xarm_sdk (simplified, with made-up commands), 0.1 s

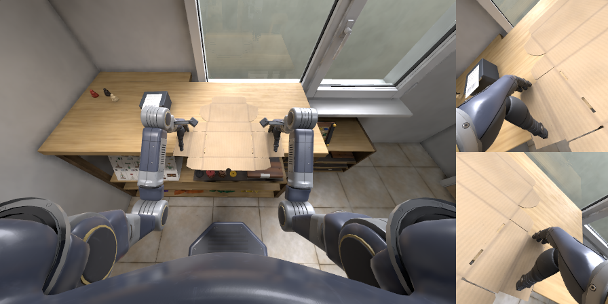R 516 -205 822, -12 1 -99, 99 0 -12, 96, tips 15 -12 123, 21 106 124, 4 106 125, -13 107 122, -28 104 102. L 519 200 822, -12 0 -99, -99 1 12, 96, tips 15 12 123, 21 -106 124, 4 -106 126, -13 -107 122, -28 -104 102. Base. Head 0 58. Camera 102 0 1377, 53 0 -85, 0 -100 0
right.set_servo_cartesian([515.6, -204.7, 822.0, -172.8, -0.3, 89.9])
right.set_gripper_position(850)
right.move_thumb(15.0, -12.1, 123.0)
right.move_index(21.1, 105.9, 124.2)
right.move_middle(3.7, 106.1, 125.5)
right.move_ring(-12.5, 106.7, 121.6)
right.move_little(-28.2, 104.4, 102.2)
left.set_servo_cartesian([519.0, 200.0, 822.0, 173.0, 0.1, -90.6])
left.set_gripper_position(850)
left.move_thumb(15.0, 12.1, 123.0)
left.move_index(21.1, -106.0, 124.1)
left.move_middle(3.8, -106.1, 125.6)
left.move_ring(-12.5, -106.9, 121.5)
left.move_little(-28.2, -104.4, 102.2)
base.move(0.0, 0.0, 0.0)
head.move(0.0, 58.0)

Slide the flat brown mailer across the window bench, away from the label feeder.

right.set_servo_cartesian([501.9, -205.6, 823.6, -171.8, -0.4, 89.9])
right.move_thumb(14.9, -12.0, 123.1)
right.move_index(21.1, 105.6, 124.3)
right.move_middle(4.8, 102.1, 125.5)
left.set_servo_cartesian([506.4, 199.0, 823.5, 172.2, 0.1, -90.7])
left.move_thumb(15.0, 12.0, 123.1)
left.move_index(21.1, -105.7, 124.2)
left.move_middle(3.9, -103.8, 126.1)
base.move(0.0, 0.1, 0.0)
head.move(-0.1, 57.9)
